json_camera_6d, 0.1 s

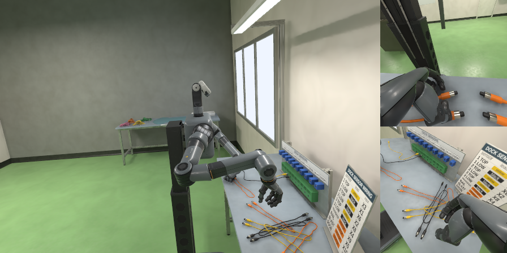R 350 346 1111, -29 88 38, 92 15 35, 24, tips 17 26 124, 25 67 125, 6 67 125, -14 67 121. L 323 423 1892, 7 77 64, 86 -37 36, 12, tips 19 -26 107, 26 -66 109, 6 -44 75, -13 -40 67. Base. Camera 849, -9 -97 -22
{"right": {"position": [0.350, 0.346, 1.111], "rotation": [-0.253, -0.456, 0.853, 0.922, 0.153, 0.355], "gripper": 0.024, "thumb": [0.017, 0.026, 0.124], "index": [0.025, 0.067, 0.125], "middle": [0.006, 0.067, 0.125], "ring": [-0.014, 0.067, 0.121]}, "left": {"position": [0.323, 0.423, 1.892], "rotation": [-0.510, -0.525, 0.681, 0.858, -0.371, 0.357], "gripper": 0.012, "thumb": [0.019, -0.026, 0.107], "index": [0.026, -0.066, 0.109], "middle": [0.006, -0.044, 0.075], "ring": [-0.013, -0.040, 0.067]}, "base": [0.000, 0.000, 0.000]}

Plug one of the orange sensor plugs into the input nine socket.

{"right": {"position": [0.351, 0.345, 1.112], "rotation": [-0.252, -0.455, 0.854, 0.922, 0.154, 0.355], "gripper": 0.024, "thumb": [0.017, 0.026, 0.124], "index": [0.025, 0.067, 0.125], "middle": [0.006, 0.067, 0.125], "ring": [-0.015, 0.067, 0.121]}, "left": {"position": [0.324, 0.426, 1.894], "rotation": [-0.507, -0.526, 0.683, 0.860, -0.363, 0.359], "gripper": 0.012, "thumb": [0.017, -0.026, 0.107], "index": [0.026, -0.066, 0.109], "middle": [0.006, -0.043, 0.075], "ring": [-0.013, -0.040, 0.067]}, "base": [0.000, 0.000, 0.000]}
